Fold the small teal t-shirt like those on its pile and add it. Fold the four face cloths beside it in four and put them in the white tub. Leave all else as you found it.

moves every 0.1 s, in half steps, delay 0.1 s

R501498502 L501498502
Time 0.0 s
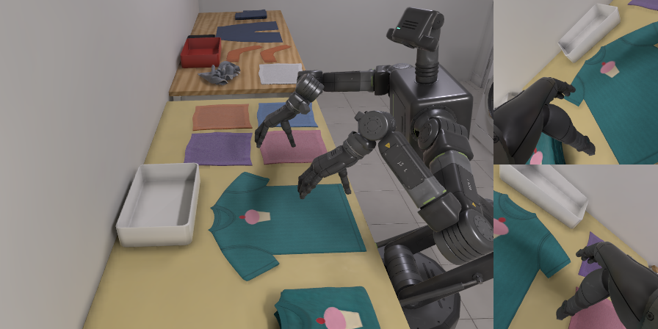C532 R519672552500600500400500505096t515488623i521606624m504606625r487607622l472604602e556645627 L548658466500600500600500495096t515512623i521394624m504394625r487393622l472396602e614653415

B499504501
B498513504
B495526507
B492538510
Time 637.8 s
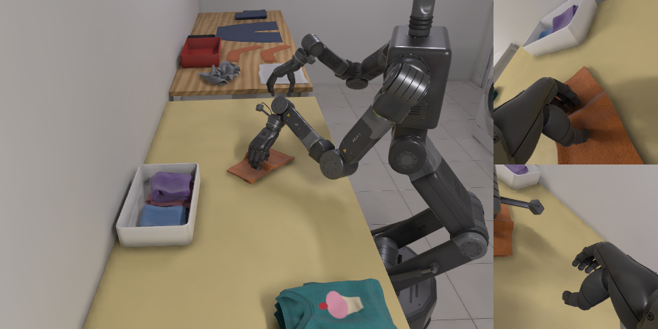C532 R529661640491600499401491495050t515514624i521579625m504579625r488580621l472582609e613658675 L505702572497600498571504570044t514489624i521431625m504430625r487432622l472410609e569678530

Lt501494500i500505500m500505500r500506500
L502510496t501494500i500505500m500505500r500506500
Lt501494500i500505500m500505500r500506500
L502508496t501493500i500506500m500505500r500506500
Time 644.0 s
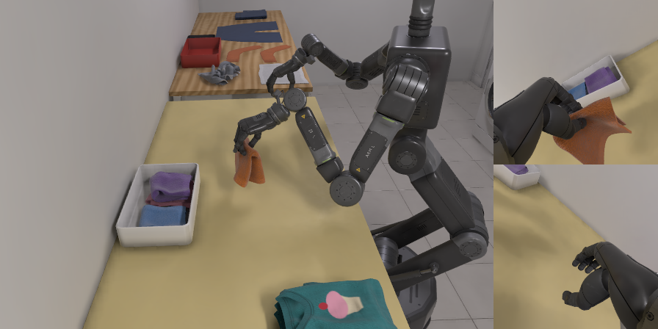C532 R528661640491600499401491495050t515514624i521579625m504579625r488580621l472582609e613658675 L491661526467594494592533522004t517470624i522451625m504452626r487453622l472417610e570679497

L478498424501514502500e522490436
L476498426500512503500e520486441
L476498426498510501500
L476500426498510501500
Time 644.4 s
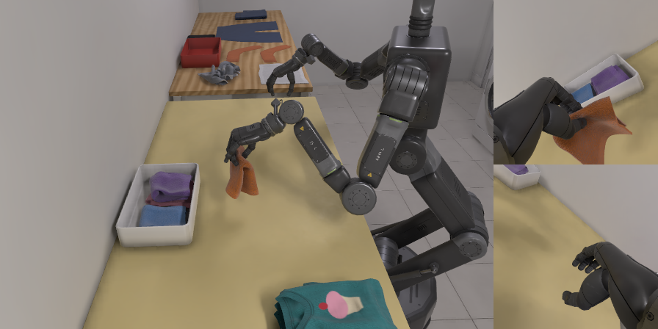C532 R528661640491600499401491495050t515514624i521579625m504579625r488580621l472582609e613658675 L487661512466594498593534514004t517470624i522451625m504452626r487453622l472417610e574676484

L477498427497508500500
L478500434497508500500
L480498443497506500500
L485500455498504501500
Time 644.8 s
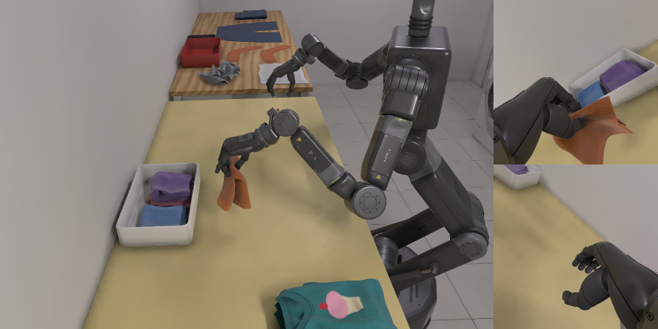C532 R528661640491600499401491495050t515514624i521579625m504579625r488580621l472582609e613658675 L482661497466594499594534507004t517470624i522450625m504452626r487453622l472417610e577673474

L490498467498504501500
L494498484498502501500
L499498496
hold
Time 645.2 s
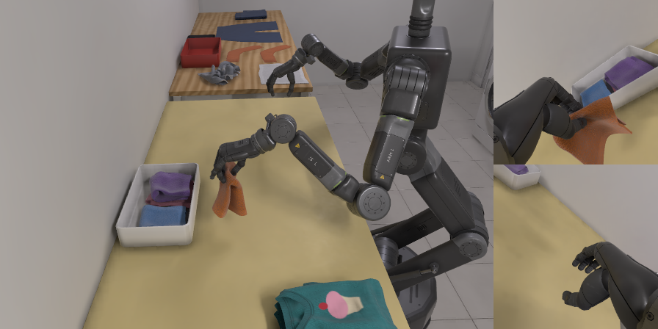C532 R528661640491600499401491495050t515514624i521579625m504579625r488580621l472582609e613658675 L480661491466594499594534505004t517470624i522450625m504452626r487453622l472417610e578671471

hold
hold
hold
L501498504
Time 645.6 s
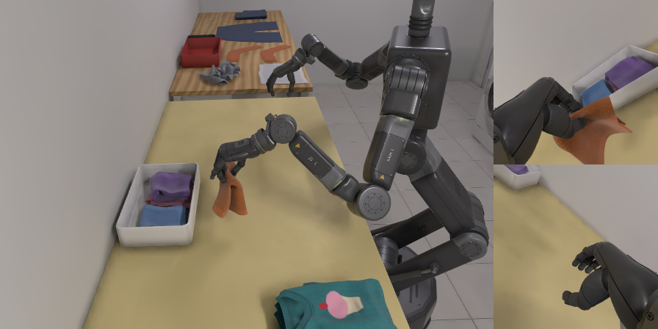C532 R528661640491600499401491495050t515514624i521579625m504579625r488580621l472582609e613658675 L480662491466594499594535505004t517470624i522450625m504452626r487453622l472417610e578671471

L502498506
hold
hold
hold
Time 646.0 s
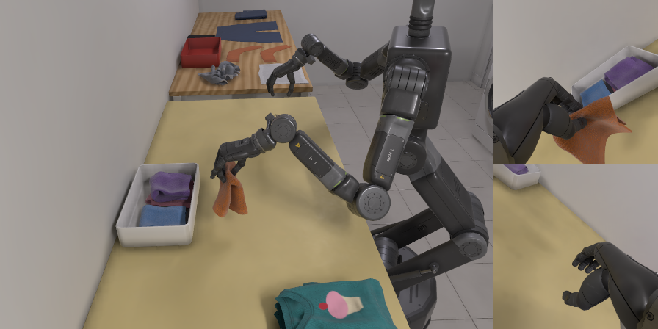C532 R528661640491600499401491495050t515514624i521579625m504579625r488580621l472582609e613658675 L480662491465594498594535505004t517470624i522450625m504452626r487453622l472417610e578671471

hold
hold
hold
hold
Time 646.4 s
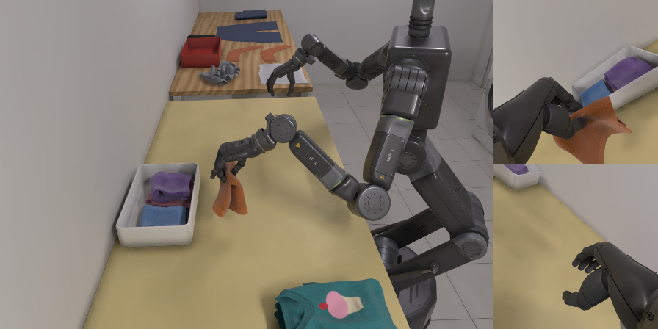C532 R528661640491600499401491495050t515514624i521579625m504579625r488580621l472582609e613658675 L480662491466594498594534505004t517470624i522450625m504452626r487453622l472417610e578671471

hold
hold
hold
hold
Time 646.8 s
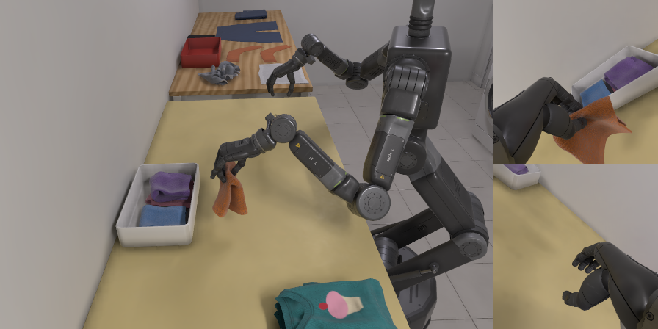C532 R528661640491600499401491495050t515514624i521579625m504579625r488580621l472582609e613658675 L480662491466594499594534505004t517470624i522450625m504452626r487453622l472417610e578671471

L489506499500500497500
L475512498
L461518497499502496500
L453522498499502496500
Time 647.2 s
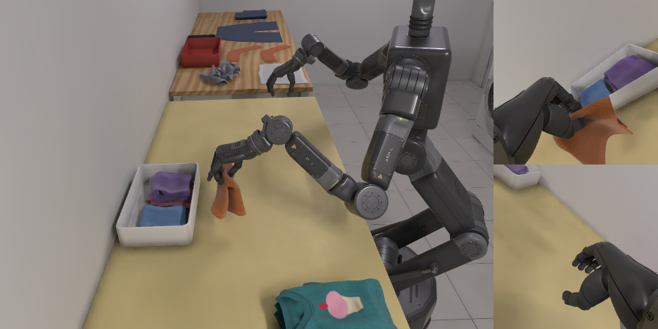C532 R528661640491600499401491495050t515514624i521579625m504579625r488580621l472582609e613658675 L477663491467594499594533505004t517470625i522450625m504452626r487453622l472417610e577671471

L446526499499500493500
L443528498501500492500
L441526498499500493500t503460481
L441524498499500493500
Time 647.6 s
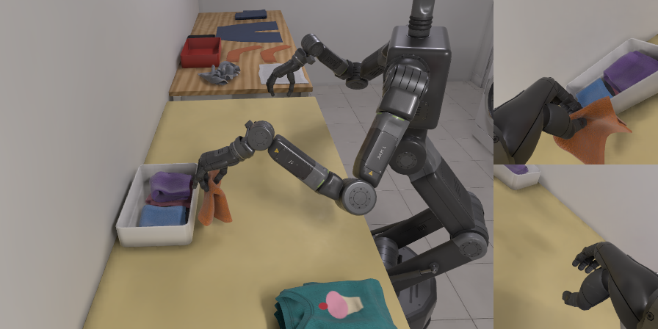C532 R528661640491600499401491495050t515514624i521579625m504579625r488580621l472582609e613658675 L466669490472596499596528505004t517470625i522451625m504452626r487453622l472417610e569669473

L441522498500500494500
L441520498502500493500
L441518498500500494500
L441514498500500494500
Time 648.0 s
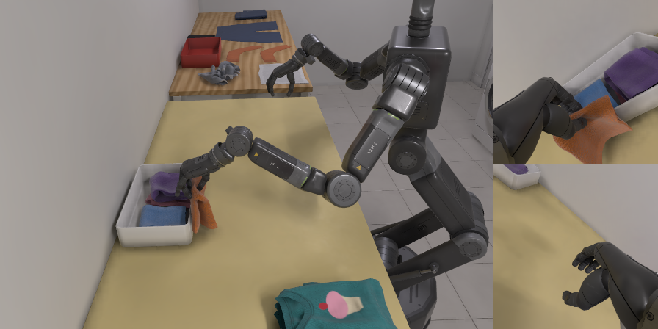C532 R528661640492600499401491495050t515514624i521579625m504579625r488580621l472582609e613658675 L455674490477597499597523505004t517470625i522451625m504452626r487453622l472417610e560665477

L446512499499500496500
L452508499499500496500
L462504498
L472500498
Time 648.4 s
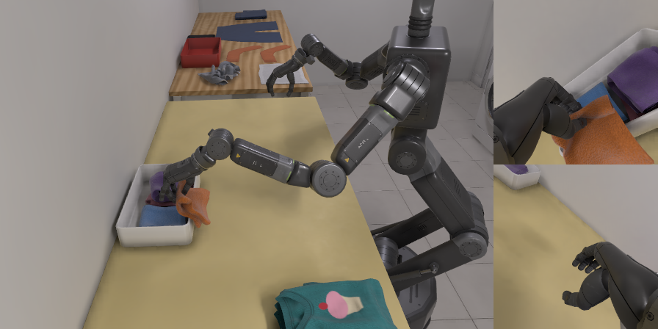C532 R528661640492600499401492495050t515514624i521579625m504579625r488580621l472582609e613658675 L443677489481598499598519505004t517470625i522451625m504452626r487453622l472417610e551659482

L487500500500500500500
hold
hold
hold
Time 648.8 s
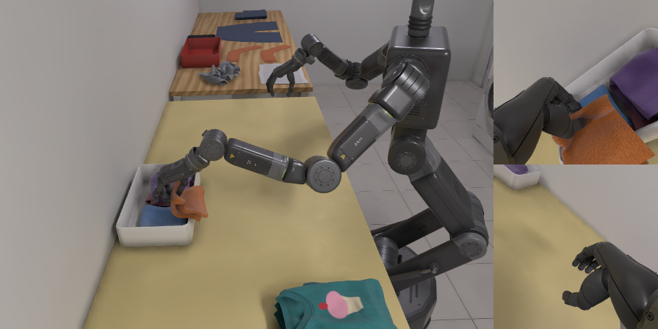C532 R528661640492600499401492495050t515514624i521579625m504579625r488580621l472582609e613658675 L440678489482598499598519505004t517470625i522451625m504452626r487453622l472417610e547657483

hold
hold
L502496499
hold
hold
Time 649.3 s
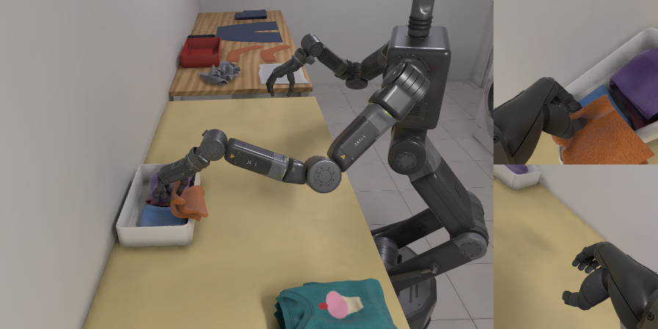C532 R528661640492600499401492495050t515514624i521579625m504579625r488580621l472582609e613658675 L440678489481598499598519505004t517470625i522451625m504452626r487453622l472417610e547657483

hold
hold
L490498501
L480500501
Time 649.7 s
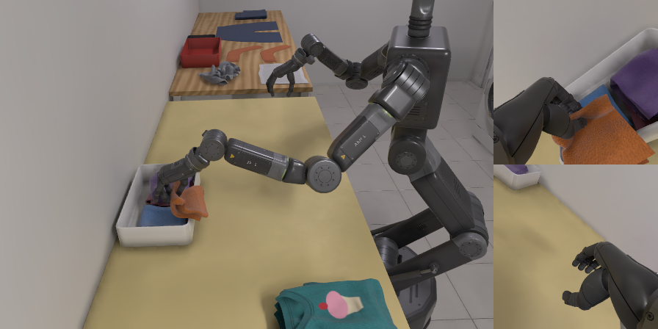C532 R528661640492600499401492495050t515514624i521579625m504579625r488580621l472582609e613658675 L440678489481598499598519505004t517470625i522451625m504452626r487453622l472417610e547657483

L467504502
L463508500500498497500
L462512498
L465516499
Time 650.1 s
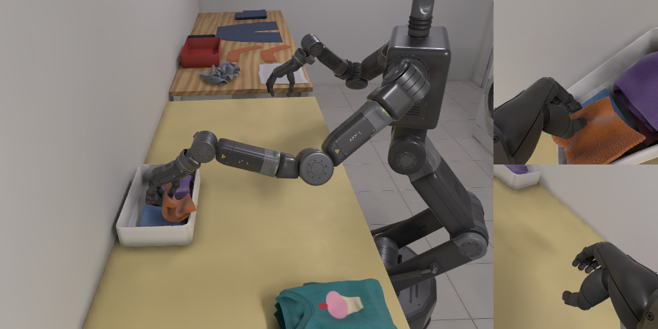C532 R528661640492600499401492495050t515514624i521579625m504579625r488580621l472582609e613658675 L434679489482598499598518505004t517470625i522451625m504452626r487453622l472417610e542653487

L469522500
L472524501
L479526500
L484526500
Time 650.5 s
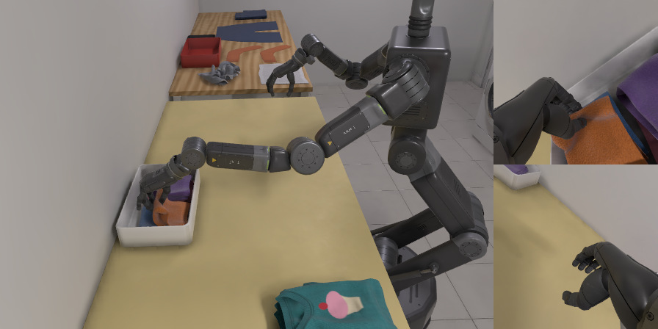C532 R528661640492600499401492495050t515514624i521579625m504579625r488580621l472582609e613658675 L426685488483599499598517505004t517470625i522451625m504452626r487453622l472417610e537646491

L490524501
L493518501
L498508501
hold
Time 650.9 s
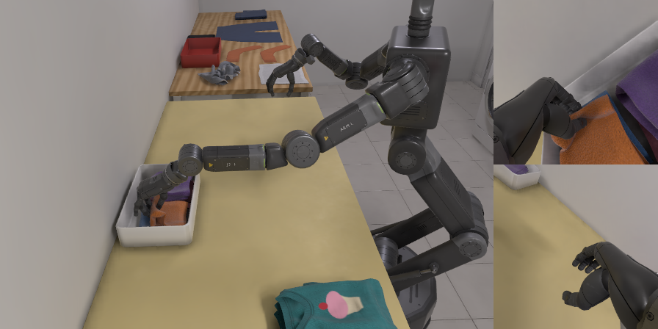C532 R528661640492600499401492495050t515514624i521579625m504579625r488580621l472582609e613658675 L424690488483598499598517505004t517470625i522451625m504452626r487453622l472417610e534643494

hold
hold
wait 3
Lt503462483i497520490m501510494r500499500l500501500
Lt500476492i499505498m501499498r500491501l500504500
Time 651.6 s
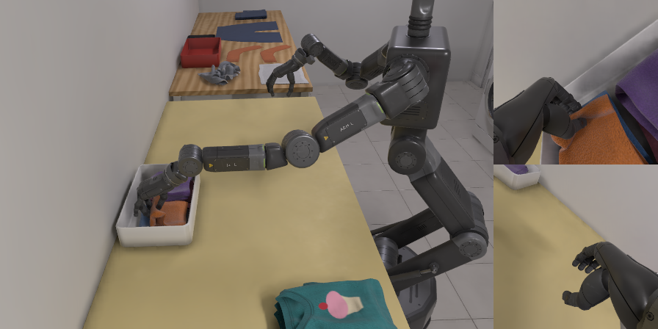C532 R528661640492600499401492495050t515514624i521579625m504579625r488580621l472582609e613658675 L424690488483598499598517505004t517470625i522451625m504452626r487453621l472417610e534643494

Lt499497498i499488501m499485500r500484501l500506500
Lt498507500i499480500m498481500r499479500l500506500
Lt497510500i499480498m498480499r500483500l500506500
Lt498512501i499484497m499486499
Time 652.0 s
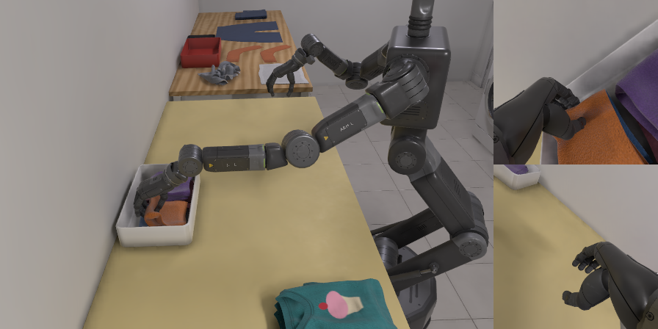C532 R528661640492600499401492495050t515514624i521579625m504579625r488580621l472582609e613658675 L424690488483598499598517505020t516471624i521436626m505436626r487436622l472423610e534643494

Lt499505500i500494499m499494499r501495500
Lt500501500i500500501
Lm500502500
hold
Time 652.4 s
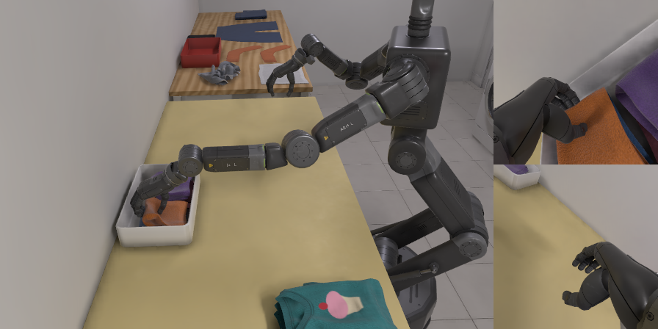C532 R528661640492600499401492495050t515514624i521579625m504579625r488580621l472582609e613658675 L424690488483598499598517505036t515479624i521427625m504427625r488428622l472426610e534643494

Lt500499500
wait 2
L496484498
L490468498
L494446500
